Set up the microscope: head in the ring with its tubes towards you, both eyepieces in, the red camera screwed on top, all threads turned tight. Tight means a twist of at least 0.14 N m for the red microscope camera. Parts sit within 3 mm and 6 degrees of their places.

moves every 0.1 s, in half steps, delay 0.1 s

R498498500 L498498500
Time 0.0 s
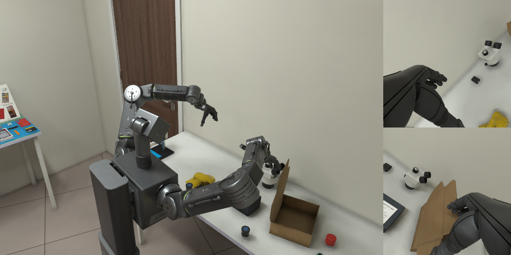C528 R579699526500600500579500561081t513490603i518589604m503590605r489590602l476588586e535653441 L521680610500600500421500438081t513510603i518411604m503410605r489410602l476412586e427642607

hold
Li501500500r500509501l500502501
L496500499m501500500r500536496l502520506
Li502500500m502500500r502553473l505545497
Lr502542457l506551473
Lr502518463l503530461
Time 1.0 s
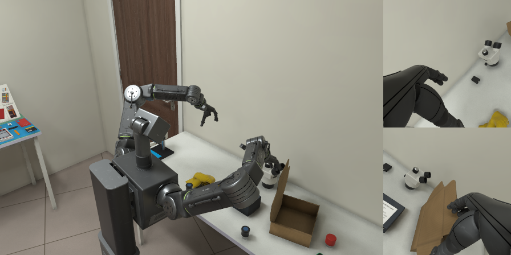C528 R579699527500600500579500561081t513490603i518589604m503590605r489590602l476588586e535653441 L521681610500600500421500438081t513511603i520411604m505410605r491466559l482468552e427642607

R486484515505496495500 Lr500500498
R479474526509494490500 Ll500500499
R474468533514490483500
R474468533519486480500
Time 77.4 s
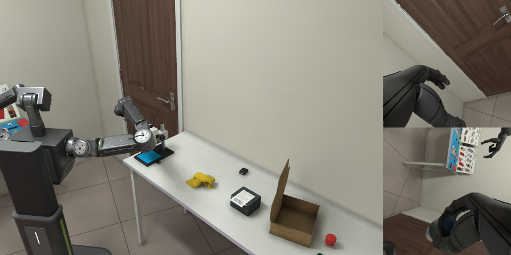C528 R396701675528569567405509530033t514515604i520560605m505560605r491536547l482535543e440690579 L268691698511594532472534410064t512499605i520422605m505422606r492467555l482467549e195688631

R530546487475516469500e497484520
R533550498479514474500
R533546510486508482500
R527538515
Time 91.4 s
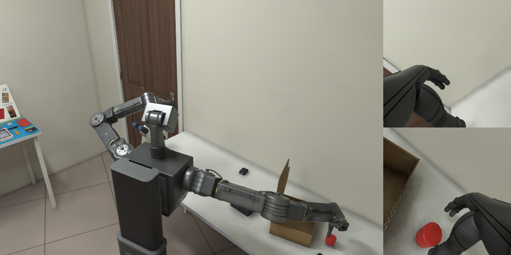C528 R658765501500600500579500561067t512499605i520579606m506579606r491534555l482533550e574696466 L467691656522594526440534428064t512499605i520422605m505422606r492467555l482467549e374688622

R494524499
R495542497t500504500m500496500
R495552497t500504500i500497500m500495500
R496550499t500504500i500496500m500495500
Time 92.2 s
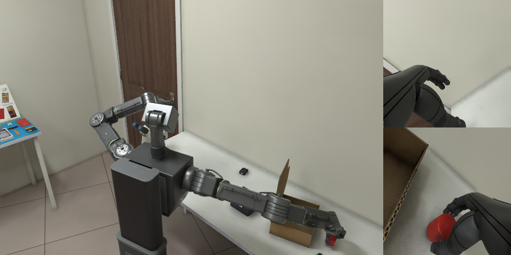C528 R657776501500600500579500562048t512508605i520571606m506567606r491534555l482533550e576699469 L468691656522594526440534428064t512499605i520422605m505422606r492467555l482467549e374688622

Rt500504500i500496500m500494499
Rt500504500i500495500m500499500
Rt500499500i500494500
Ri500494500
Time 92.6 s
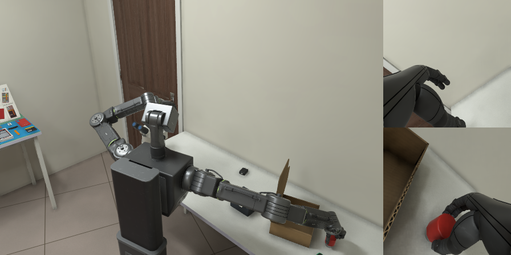C528 R657776501500600500579500562041t513511605i520565606m506564606r491534555l482533550e576700469 L467691656522594526440534428064t512499605i520422605m505422606r492467555l482467549e374688622

hold
Rt501511499i499496499m500494498l501500499
Rt502521497i499493498m499490497r500500498l501500498
Rt501521496i499493498
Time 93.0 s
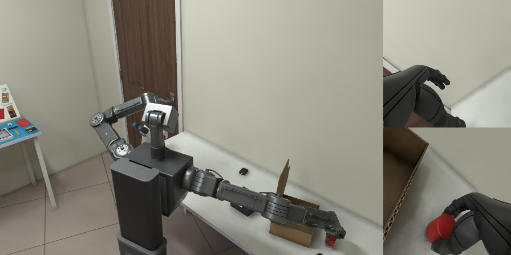C528 R657776501500600500579500562039t513511605i520562606m506562605r491534555l482533550e576700469 L467691656522594526440534428064t512499605i520422605m505422606r492467555l482467549e374688622

Rt501520496i499490498m500490497r500500497l501500498
Rl501500498
Rr500500498
Rr500500498l500500498
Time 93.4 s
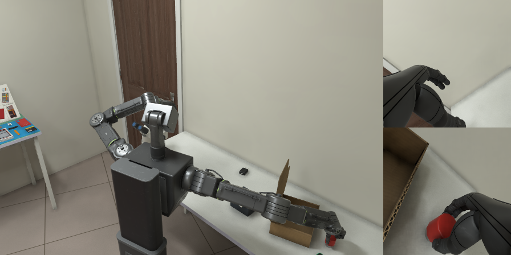C528 R657776501500600500579500562037t513513604i520562605m506562605r492533552l483533547e576700469 L467691656522594526440534428064t512499605i520422605m505422606r492467555l482467549e374688622

hold
Rr500500498l500500498
R496494499
R496478499
R496458499r500501498l500501499
R494428501500498500500
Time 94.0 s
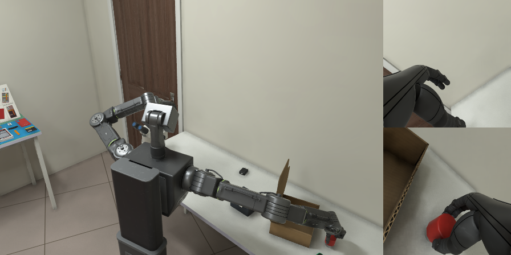C528 R657776501500600500579500562037t513513604i520562605m506562605r492533549l482533544e576699468 L468691656522594526440534428064t512499605i520422605m505422606r492467555l482467549e374688622

R487404503502492500500
R471384508502484500500t502522496i498489498m499489497r500501499l500501499
R455376514502474500500t502524494i498488497m499488496
R444376517500466500500t502527493i498486497m499487496r500501499
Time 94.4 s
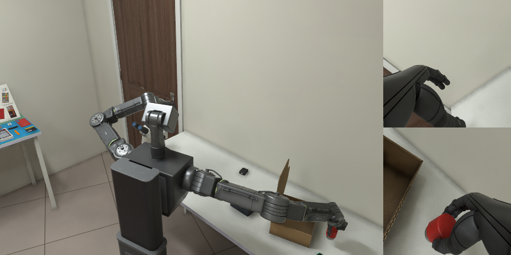C528 R655762501500600500576500565037t512513604i520562605m505562605r492534548l482534543e572693464 L468691656522594526440534428064t512499605i520422605m505422606r492467555l482467549e374688622

R438378520500462500500m500487496r500501500
R435378521502460500500
R435380521501460502500r499501500
R440386520501462502500
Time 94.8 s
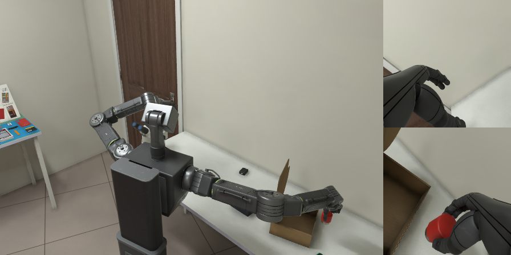C528 R646741504500600500562500579036t512513604i520562605m505562605r492535547l482535543e565686457 L467691656522594526440534428064t512499605i520422605m505422606r492467555l482467549e374688622

R444398517501466502500
R455418514502472500500e489480495
R467440509502480500500e492484498
R480466505e500490502
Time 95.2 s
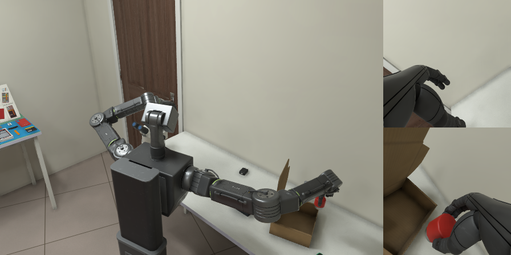C528 R637723508500600500544500590036t512513604i520562605m505562605r491536547l482535543e562682454 L467691656522594526440534428064t512499605i520422605m505422606r492467555l482467549e374688622

hold
hold
hold
hold
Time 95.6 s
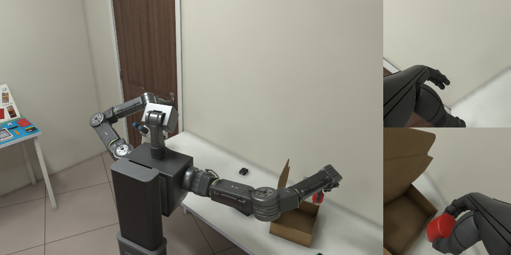C528 R634719508499600501540500592036t512513604i520562605m505562605r491536547l482535543e561681454 L468691656522594526440534428064t512499605i520422605m505422606r492467555l482467549e374688622

R496492499e502496500 L496492499e500494500
R496480499e502484500 L496482499e500482500
R496464499e502468500 L496466499e500468500
R498450500e502456500 L496454499e502456500
R498438500e501448502 L496442499e502446500
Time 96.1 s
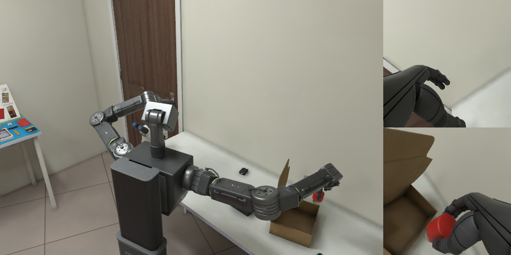C528 R634716508499600501540500592036t512513604i520562605m505562605r491536547l482535543e561679454 L467688656522594526440534428064t512499605i520422605m505422606r492467555l482467549e374686622

R498438500e501448502 L496440499e504444501
R496442499e501450502 L498442500e504448501
R496448499e502454500 L498450500e503454503
R496448499e502452500 L498450500e502452500
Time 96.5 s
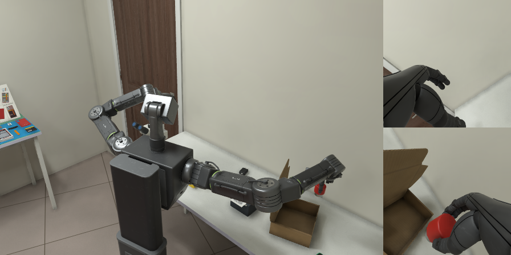C528 R634706509499600501540500592036t512513604i520562605m505562605r491536547l482535543e561670454 L467678656522594526440534428064t512499605i520422605m505422606r492467555l482467549e374677622

R498450500e502452500 L496452499e500452500
R498448500e502450500 L496450499e500450500
R497444497e502448500 L496446499e500448500
R496446499e500448500 L496448499e500448500
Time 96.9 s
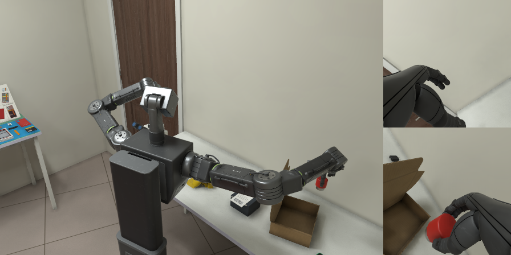C528 R634698509499600501540500592036t512513604i520562605m505562605r491536547l482535543e561662454 L467670656522594526440534428064t512499605i520422605m505422606r492467555l482467549e375668622

R496448499e500448500 L496450499e500448500
R496448499e502448500 L496450499e500448500
R496444499e501446502 L496446499e500446500
R498448500e501450502 L496450499e500450500
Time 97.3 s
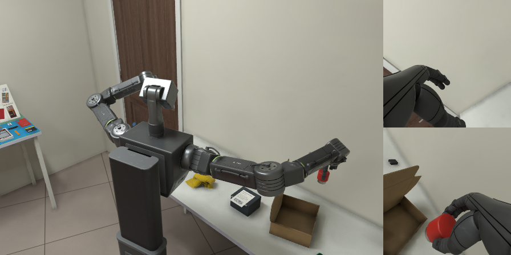C528 R634689508499600501540500592036t512513604i520562605m505562605r491536547l482535543e561653454 L467661656522594526440534428064t512499605i520422605m505422606r492467555l482467549e375659622

R498448500e501452502 L496450499e502452500
R496452499e502454500 L496454499e502454500
R496458499e500454500 L496460499e498456500
R497470497e500462498 L497472497e496464499
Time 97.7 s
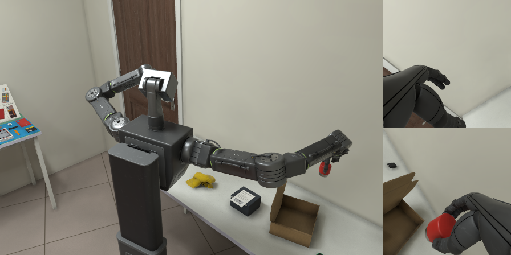C528 R634680509499600501540500592036t512513604i520562605m505562605r491536547l482535543e561644454 L467652656522594526440534428064t512499605i520422605m505422606r492467555l482467549e375651622

hold
hold
hold
hold
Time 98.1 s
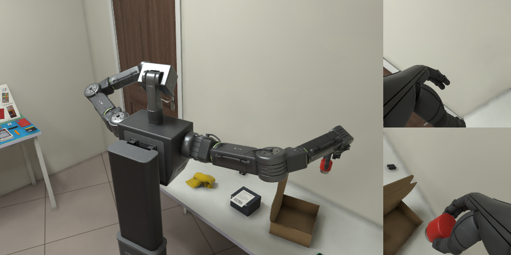C528 R634677508499600501540500592036t512513604i520562605m505562605r491536547l482535543e561639454 L467649656522594526440534428064t512499605i520422605m505422606r492467555l482467549e374646622

hold
L496498499
B500501500
B501504501
B503509503
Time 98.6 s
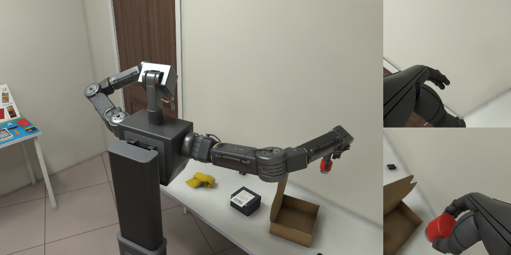C528 R634677508499600501540500592036t512513604i520562605m505562605r491536547l482535543e561639454 L467649656522594526440534428064t512499605i520422605m505422606r492467555l482467549e374646622

R493496502 B504515504
B505522506
B507527507
B509533509
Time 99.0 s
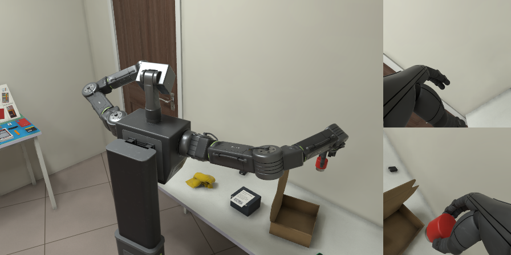C528 R631677514499600501539500592036t512513604i520562605m505562605r491536547l482535543e557639459 L462649660522594526441534427064t512499605i520422605m505422606r492467555l482467549e368646625

B510537510
B510542512
B511547513
Rt501526493 B513552515
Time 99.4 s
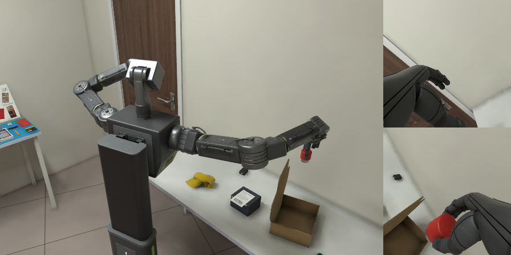C528 R619677531499600501536500593036t512513604i520562605m505562605r491536547l482535543e548639473 L446649672521594527443534425064t512499605i520422605m505422606r492467555l482467549e354646634

B514556516
B515559517
B516563517
B517566518
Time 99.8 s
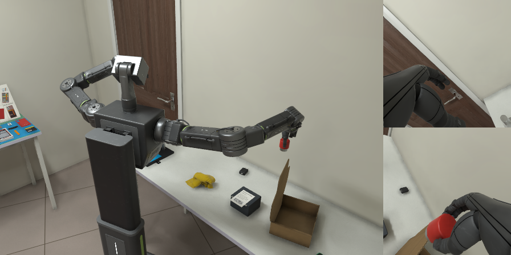C528 R601677554499600501532500595036t511513604i520562605m505562605r491536547l482535543e533639494 L422649687520594528446534423064t512499605i520422605m505422606r492467555l482467549e332646645

B517568519
B517570520
B517572520
B518574520
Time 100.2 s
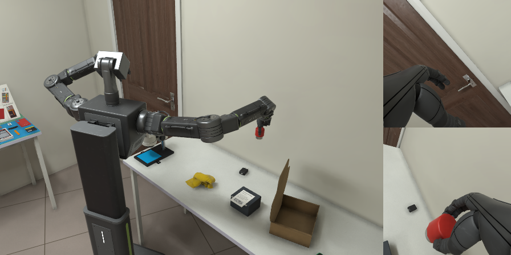C528 R578677582499600501527500596036t511513604i520562605m505562605r491536547l482535543e513639518 L392649705518594529451534420064t512499605i520422605m505422606r492467555l482467549e304646658

B518575521
B519575521
Rt504526494 B518575521
B518574520
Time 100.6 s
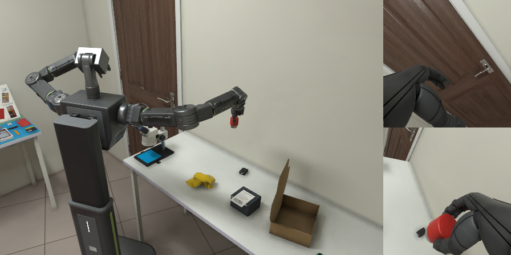C528 R550677612499600501521500598036t511513604i520562605m505562605r491536547l482535543e489639543 L357649723517594530456534417064t512499605i520422605m505422606r492467555l482467549e272646671

B518573520
B518571520
B517570520
B517568519
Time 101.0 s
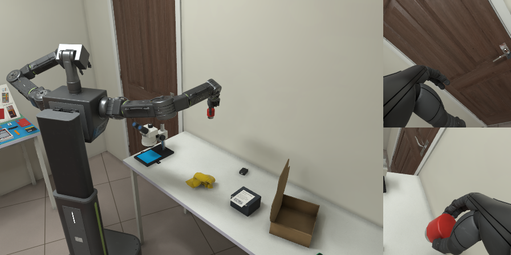C528 R521677639499600501515500599037t512513604i520562605m505562605r491536547l482535543e465639567 L322649738515594531460534415064t512499605i520422605m505422606r492467555l482467549e240646681

B516565518
B515561517
B514558516
B514554515
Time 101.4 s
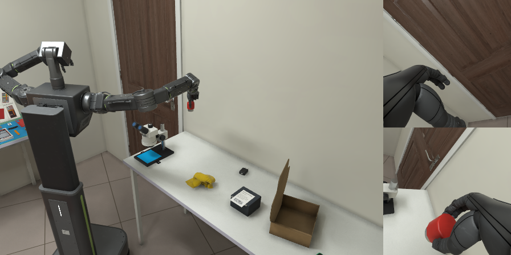C528 R494677662499600500510500600037t513513604i520562605m505562605r491536547l482535543e441639587 L289649751513594531465534413064t512499605i520422605m505422606r492467555l482467549e211646689

B513550514
B512545512
B510540511
B509535510
